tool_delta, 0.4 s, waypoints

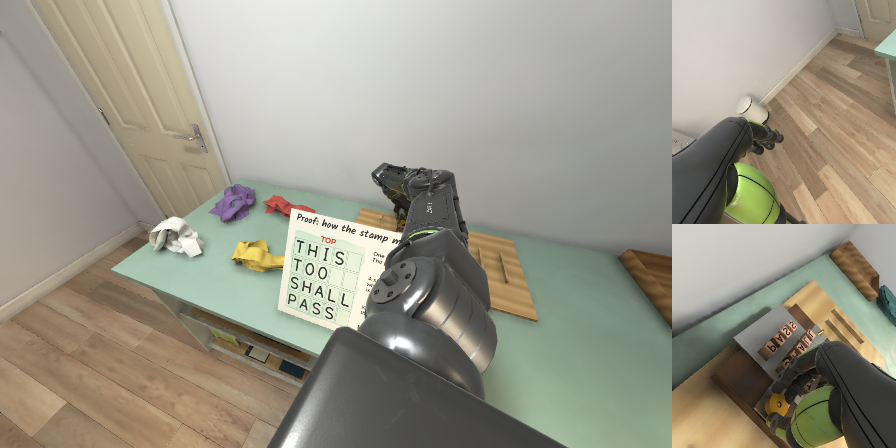R 264 557 675, -1 100 -2, 99 1 -16, 16, tips 14 30 124, 23 62 125, 5 60 125, -11 43 56, -22 42 51. L -570 241 -69, 0 100 0, 87 0 -50, 96, tips 15 12 123, 21 -106 124, 4 -106 125, -13 -107 122, -28 -104 102. Base. Head -60 40. Camera 615, 0 65 76, 100 0 0

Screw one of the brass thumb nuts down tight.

R500500500500501499485t501510497i499496499m500495498r500500500l501500500 L500501500500500500500 B500500500 E501500
